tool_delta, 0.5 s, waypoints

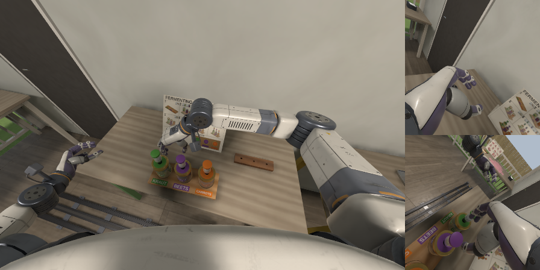R -112 473 288, -3 100 3, -100 -2 -4, 57, tips 15 11 124, 24 83 125, 6 83 125, -10 40 66, -21 39 59. L -461 494 312, 57 34 75, 80 0 -60, 45, tips 15 -17 125, 23 -77 125, 6 -76 125, -10 -40 66, -22 -39 60. Base. Head 0 52. Camera 769, 0 79 62, 100 0 0

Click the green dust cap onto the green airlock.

R516447477501501500500t500499500i500501500m500501500r500500500l500500499 L500501500500500500501t500501500i500501500m500500500r500500500l501500500 B500500500
